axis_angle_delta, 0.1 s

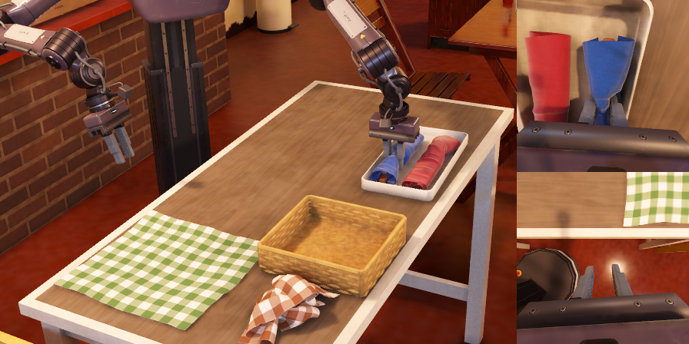R 439 -271 101, 26 22 -94, 70 -72 3, 29. L 622 344 21, -3 4 -100, -74 -67 0, 19. Base. Camera 2163 -546 905, -84 30 -45, 36 93 -6

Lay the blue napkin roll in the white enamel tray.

right position: 0.0 0.0 0.0
left position: 0.1 0.0 0.0; rotation: 0.26 0.96 -0.05 0.1; gripper: 3.4
